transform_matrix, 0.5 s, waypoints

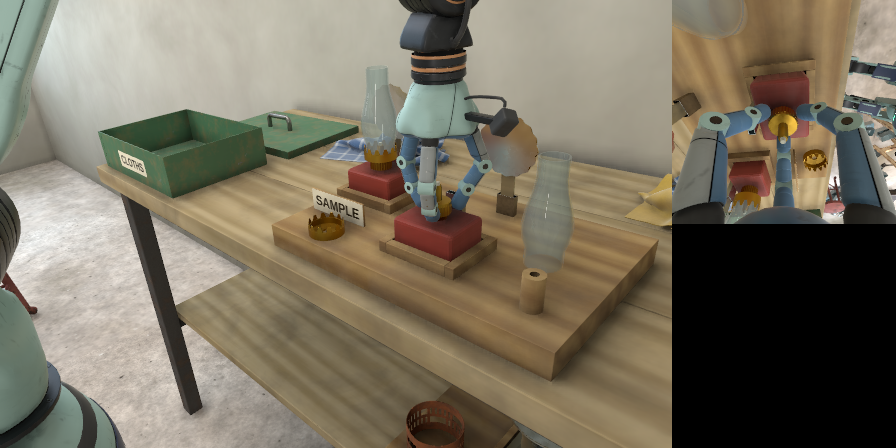R 457 -101 105, 0 0 -100, -89 46 0, 35, tips 0 -26 146, 22 12 146, -22 12 146. Base. Camera 47 -516 370, 48 76 -44, 82 -56 -8
matrix: -0.456 -0.890 -0.005 0.457 -0.890 0.456 -0.002 -0.101 0.004 0.003 -1.000 0.105; gripper: 0.035; thumb: 0.000 -0.026 0.146; index: 0.022 0.012 0.146; middle: -0.022 0.012 0.146
base: 0.000 0.000 0.000

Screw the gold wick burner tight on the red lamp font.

matrix: -0.456 -0.890 -0.005 0.458 -0.890 0.456 -0.002 -0.100 0.004 0.003 -1.000 0.115; gripper: 0.038; thumb: 0.000 -0.027 0.146; index: 0.023 0.013 0.146; middle: -0.024 0.014 0.146
